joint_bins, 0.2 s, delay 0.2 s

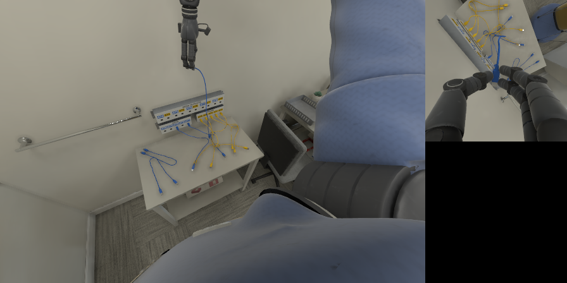R joints 128 38 -120 93 -78 29 -1, 828 -278 606, 5 8 -100, -80 60 1, 10, tips 0 -17 176, 15 15 178, -15 14 178. Torso joints 881. Base. Head -27 51. Camera 126 -42 911, 56 -28 -78, -45 -89 0

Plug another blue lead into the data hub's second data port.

145 130 112 147 142 135 143 0 128 128 128 128 128 128 128 128 128 127 128 128 128 128 128
